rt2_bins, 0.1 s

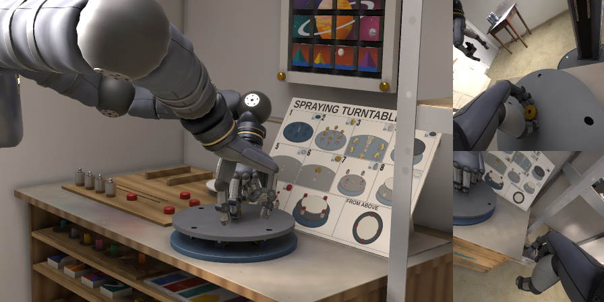R 452 -239 152, 0 0 -100, 99 17 0, 36, tips 15 12 124, 15 81 125, 6 44 74, -10 40 66, -21 39 59. L 549 76 69, 0 1 -100, 56 83 1, 32, tips 14 -21 125, 24 -69 126, 6 -68 125, -10 -42 57, -22 -42 52. Base. Camera 46 -1277 461, 33 93 -18, 94 -34 1

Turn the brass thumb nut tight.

0 128 128 128 128 128 128 159 128 128 128 128 128 128 128 128 128 128 128 128 128 128 128 128 128 128 128 128 169 164 128 127 128 128 128 128 128 128 128 128 128 130 128 129 129 128 128 128
